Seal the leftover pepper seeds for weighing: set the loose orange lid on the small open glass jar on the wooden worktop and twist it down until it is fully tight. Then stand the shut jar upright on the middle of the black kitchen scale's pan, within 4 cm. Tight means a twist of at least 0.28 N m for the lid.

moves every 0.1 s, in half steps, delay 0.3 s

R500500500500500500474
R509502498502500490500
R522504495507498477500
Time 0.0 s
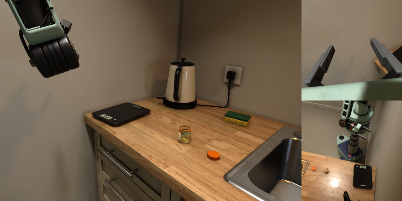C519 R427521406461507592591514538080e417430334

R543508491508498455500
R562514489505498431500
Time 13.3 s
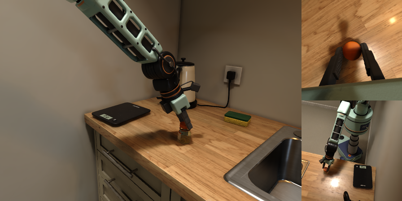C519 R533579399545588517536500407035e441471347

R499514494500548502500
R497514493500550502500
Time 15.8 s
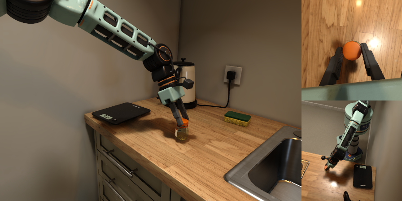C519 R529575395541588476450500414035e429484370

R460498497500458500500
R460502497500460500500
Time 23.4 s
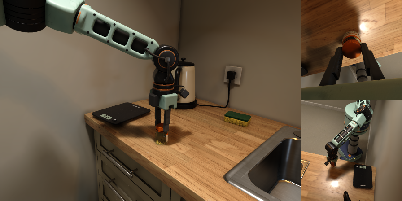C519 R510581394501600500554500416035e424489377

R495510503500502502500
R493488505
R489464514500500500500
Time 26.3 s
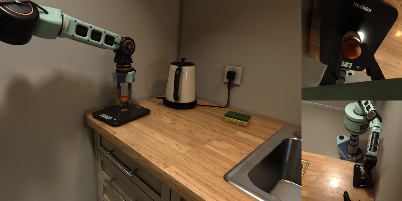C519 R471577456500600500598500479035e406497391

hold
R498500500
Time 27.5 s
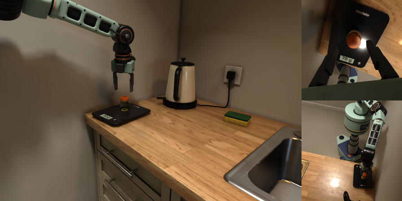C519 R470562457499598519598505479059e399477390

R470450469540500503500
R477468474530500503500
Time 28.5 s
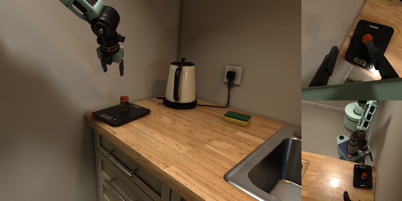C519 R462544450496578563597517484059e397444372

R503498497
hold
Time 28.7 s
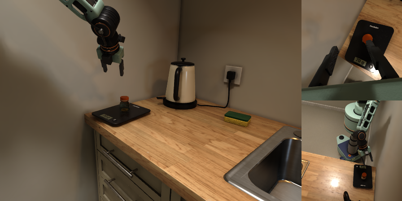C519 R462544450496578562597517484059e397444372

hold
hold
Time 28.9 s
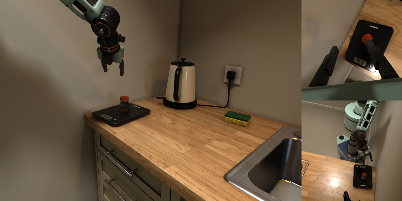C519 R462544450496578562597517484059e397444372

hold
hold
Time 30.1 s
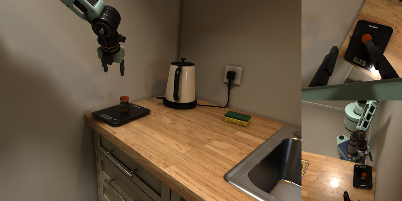C519 R462544450496578562597517484059e397444372

hold
hold
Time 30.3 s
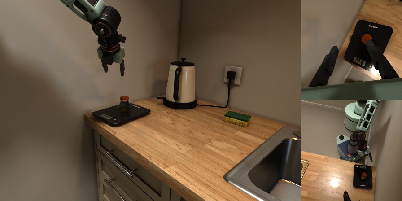C519 R463544450496578562597517484059e397444372

hold
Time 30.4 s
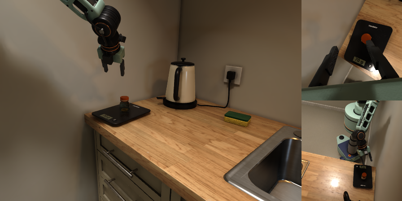C519 R463544449497578562597517484059e397444372

hold
hold
hold
hold
hold
hold
hold
hold
hold
hold
hold
hold
hold
hold
hold
hold
hold
hold
hold
hold
R500498498
hold
R502498498502500500500
R502498498
hold
hold
hold
hold
hold
hold
hold
hold
hold
hold
hold
hold
hold
hold
hold
hold
hold
R497498497
hold
R495500503
hold
hold
hold
R500500500
R502500498
hold
R500498498
hold
hold
hold
hold
hold
hold
hold
hold
hold
hold
hold
hold
hold
hold
hold
R500500498
hold
R500498498
hold
hold
hold
R502500498
hold
hold
R498498500
hold
hold
hold
hold
hold
hold
hold
hold
hold
hold
hold
hold
hold
hold
hold
hold
hold
hold
R498500502
hold
hold
hold
R501498496
hold
hold
hold
hold
hold
R500498500
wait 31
done
